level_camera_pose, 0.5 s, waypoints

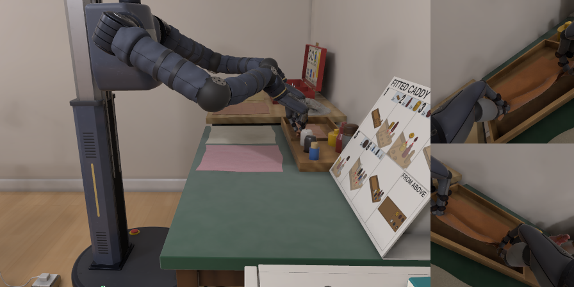R 272 351 1297, 2 99 12, 99 0 -13, 0, tips 18 50 122, 18 64 124, 6 45 62, -10 43 56, -22 42 51. L 305 349 1472, -1 99 -12, -99 0 13, 0, tips 14 -45 125, 24 -46 124, 6 -57 127, -11 -43 56, -22 -42 51. Base. Camera 1150, -1 29 96, 100 3 0
R568588574502599512599500487000t500500500i500500500m500500500r500500500l500500500 L576587618499599488401500513000t500500500i500500500m500500500r500500500l500500500 B500500500

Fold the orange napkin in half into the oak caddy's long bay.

R573588575500599513600500499000t501519490i502479492l501499501 L575588619500599488400500501000t504477490i497508496m499516492l501500500
